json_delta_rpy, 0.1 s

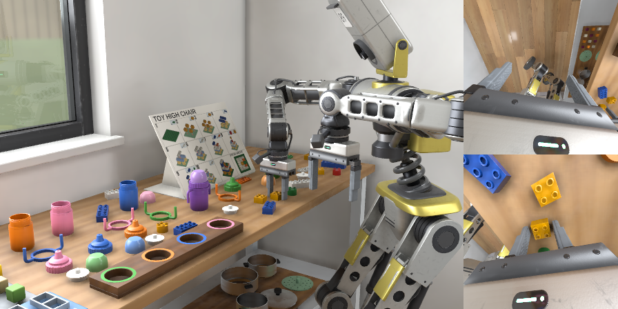R 324 -175 16, 0 0 -100, 63 -78 0, 46. L 310 290 172, 0 0 -100, 50 -87 0, 110. Base. Camera 744 1436 545, -16 -96 -23, -99 17 0

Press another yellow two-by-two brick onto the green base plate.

{"right": {"position": {"x": -0.1, "y": 0.1, "z": 0.5}, "grip": 0.05}}
